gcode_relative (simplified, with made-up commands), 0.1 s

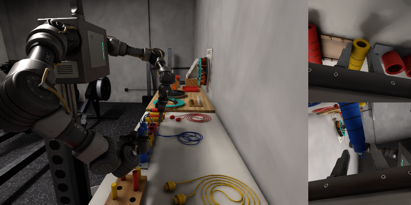R 367 -251 159, 9 100 0, -100 9 -1, 46. L 444 200 48, -15 0 -99, -11 -99 2, 32. Base. Camera 473 -924 474, -6 96 -26, 100 5 -2

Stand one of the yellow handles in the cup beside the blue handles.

T1 G91 G1 X-0.5 Y-8.0 Z0.3 A-5.5 B0.6 C0.0 S45.9
T2 G91 G1 X-4.1 Y-12.9 Z14.0 A-3.3 B-3.7 C-3.1 S26.5
